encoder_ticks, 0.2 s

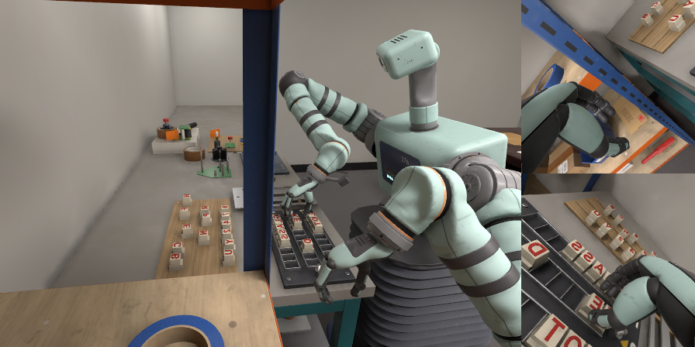R joints 130 40 -105 134 85 -87 156, 419 -11 53, 1 5 -100, 100 2 1, 29, tips 12 19 105, 18 60 105, 4 60 106. L joints 29 60 22 134 112 -136 85, 448 349 121, 0 0 -100, -100 0 0, 34, tips 13 -16 104, 18 -63 106, 4 -63 105. Torso joints 138. Base. Camera 637 689 470, -14 -92 -37, -99 15 2
3531,2505,851,3573,3016,1056,3820,29,12,19,105,18,60,105,4,60,106,2377,2733,2298,3568,3325,505,3014,34,13,-16,104,18,-63,106,4,-63,105,138,0,0,2048

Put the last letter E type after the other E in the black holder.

3525,2539,865,3523,3029,1087,3716,34,12,16,105,18,62,105,4,63,106,2379,2733,2296,3567,3324,505,3014,34,13,-16,104,18,-62,106,4,-63,105,138,0,0,2048
